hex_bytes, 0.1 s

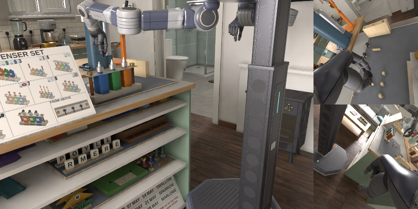R 506 153 1719, 0 100 0, -67 0 -74, 18, tips 15 24 124, 15 70 126, 7 43 74, -10 40 66, -21 39 59. L -281 165 1366, 0 100 0, -10 0 -99, 15, tips 15 -31 124, 24 -60 125, 6 -62 125, -10 -43 56, -22 -41 51. Base. Camera 1247, -1 32 95, 100 3 0

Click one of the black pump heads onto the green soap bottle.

800800800800800800CFF80080080080080080080080080080080080080080080085586C7C27E57EA8E6FDD800800800800800800800800800800800800800800800800800800
